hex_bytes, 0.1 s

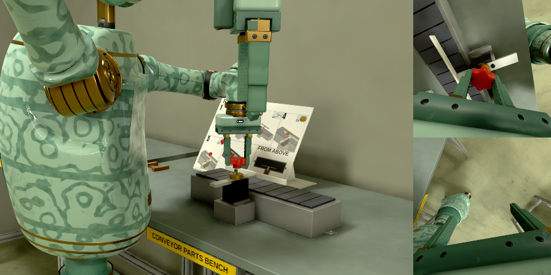R 53 52 568, 0 100 0, 2 0 -100, 110. L 85 282 1223, 1 100 -1, -99 1 -16, 40. Base. Camera 442, 0 18 98, 100 -2 0

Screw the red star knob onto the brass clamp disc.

800800800800800800000808802825800800800B94800800800
